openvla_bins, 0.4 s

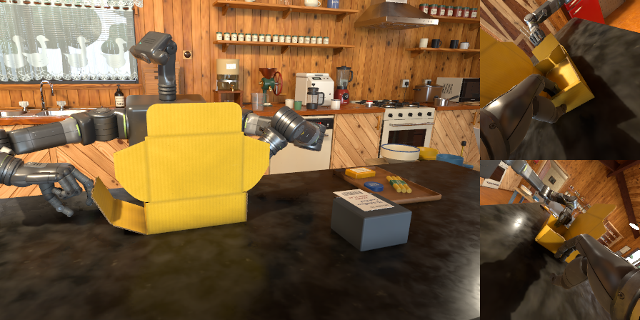R -361 99 737, 46 82 34, 84 -52 12, 34, tips 15 18 124, 24 68 126, 6 67 125, -10 40 66, -21 39 60. L -9 84 850, -16 97 20, 93 8 36, 4, tips 16 -40 123, 23 -59 125, 7 -59 125, -10 -43 56, -22 -42 51. Base. Camera 353, 1 -96 -27

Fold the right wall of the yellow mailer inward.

176 96 135 133 131 114 31 129 139 126 127 120 126 128 122 126 128 128 126 127 128 125 128 128 128 128 128 128 0 128 128 128 128 128 128 128 128 128 128 128 128 128 128 128 128 128 128
